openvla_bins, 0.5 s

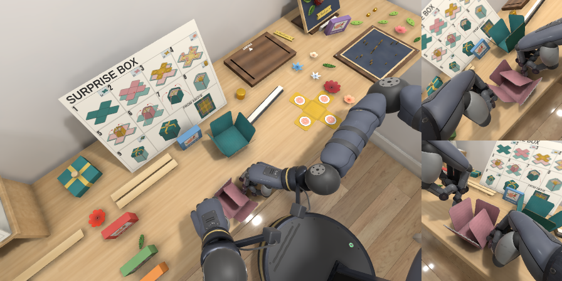R 107 155 621, -32 61 73, -80 -59 15, 0, tips 21 44 80, 17 49 125, 6 44 75, -10 40 66, -22 39 59. L 21 203 552, 13 41 90, 38 82 -42, 0, tips 21 -44 81, 17 -48 125, 6 -43 75, -10 -40 66, -23 -39 60. Base. Camera 653, -6 -41 -91

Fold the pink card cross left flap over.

130 127 131 128 128 128 0 128 128 128 128 128 128 128 128 128 128 128 128 128 128 128 141 123 142 176 155 89 0 128 128 128 128 129 128 128 128 128 128 128 128 128 128 128 128 128 128
